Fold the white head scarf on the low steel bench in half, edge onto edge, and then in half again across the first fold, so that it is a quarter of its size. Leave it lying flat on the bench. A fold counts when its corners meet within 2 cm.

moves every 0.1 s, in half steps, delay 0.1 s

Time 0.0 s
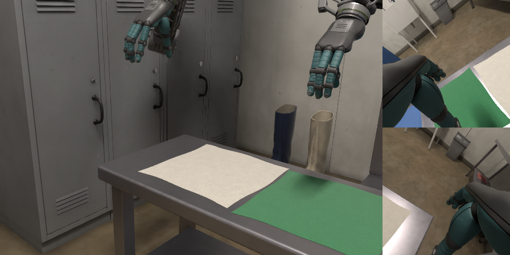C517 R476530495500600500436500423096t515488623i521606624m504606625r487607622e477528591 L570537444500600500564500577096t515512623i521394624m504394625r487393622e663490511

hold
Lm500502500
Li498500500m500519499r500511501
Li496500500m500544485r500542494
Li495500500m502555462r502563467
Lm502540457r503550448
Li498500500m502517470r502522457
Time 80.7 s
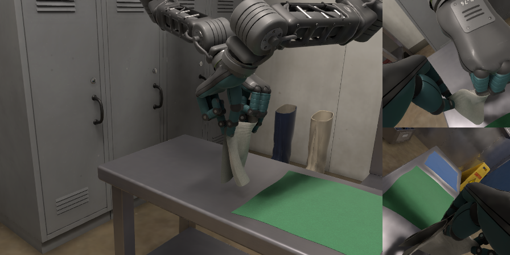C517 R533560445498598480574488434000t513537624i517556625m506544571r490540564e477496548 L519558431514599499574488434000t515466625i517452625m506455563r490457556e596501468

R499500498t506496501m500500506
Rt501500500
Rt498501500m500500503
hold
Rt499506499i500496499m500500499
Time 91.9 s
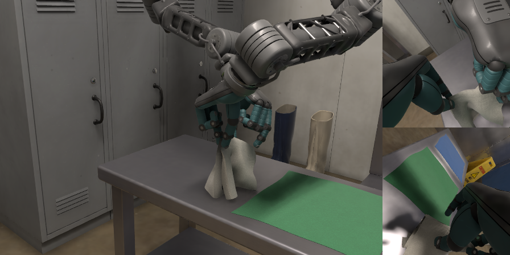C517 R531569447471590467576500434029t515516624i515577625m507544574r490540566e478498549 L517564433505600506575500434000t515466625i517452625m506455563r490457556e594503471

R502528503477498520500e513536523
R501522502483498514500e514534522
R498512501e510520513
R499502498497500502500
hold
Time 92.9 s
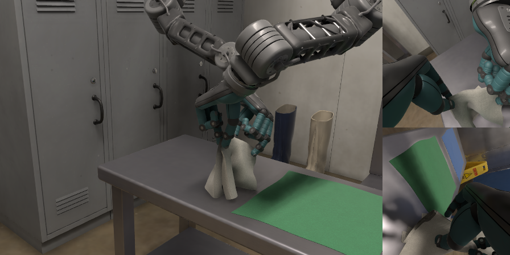C517 R531573447464583457576500435023t515520624i515573625m507544574r490540566e481504553 L517564433505600506575500434000t515466625i517452625m506455563r490457556e594504471

Ri500495500
Rt500503500i500495500
Rt500503500i500495500
Rt500503500i500495500
Rt500504500i500495500
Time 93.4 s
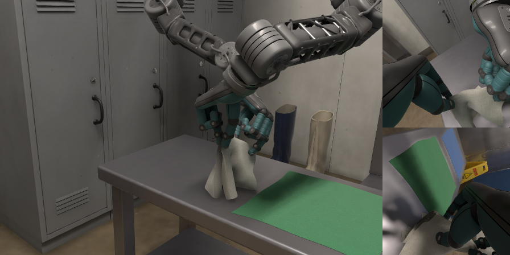C517 R531573447464583457576500435014t515525624i516565625m507544574r490540566e481504553 L517564433505600506575500434000t515466625i517452625m506455563r490457556e594504471

Ri500495500
Rt499504500i500495500
Rt499504500i500495500
Rt500504500i501495500
Rt500504500i501494500
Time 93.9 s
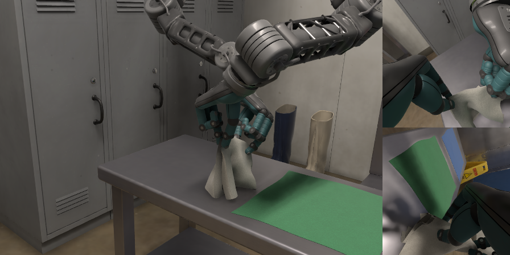C517 R531573447464583457576500435004t515531624i516557626m507544574r490540566e481504553 L517564433505600506575500434000t515466625i517452625m506455563r490457556e594504471

Rt500504500i501494500
Rt500504500i501494499
Rt500504500i501494498
Rt500504500i501495498
Rt500505500i500497499
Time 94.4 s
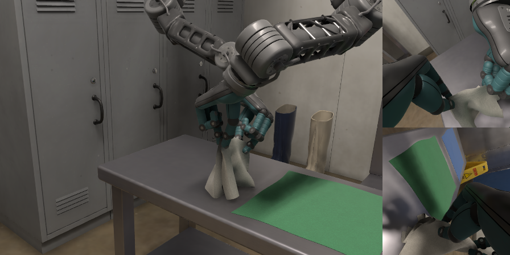C517 R531573447464583457576500435000t515534625i517551625m507544574r490540566e481504553 L517564433505600506575500434000t515466625i517452625m506455563r490457556e594504471

Rt500506500
Rt500507499
Rt501508499
Rt501506499i501498500
Rt501510497i501493498m500500499r500500499
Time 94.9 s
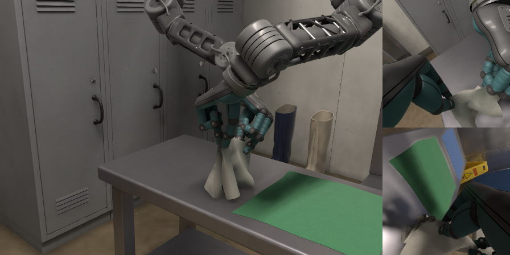C517 R531573447464583457576500435000t515538625i517554626m507544574r490540566e481504553 L517564433505600506575500434000t515466625i517452625m506455563r490457556e594504471

Rt501514495i502487495m500500497r500500497
Rt501515495i502485495
Rt502516495m500500497r500500497
Rm500500497r500500497
Rm500500497
Rm500500497r500500497
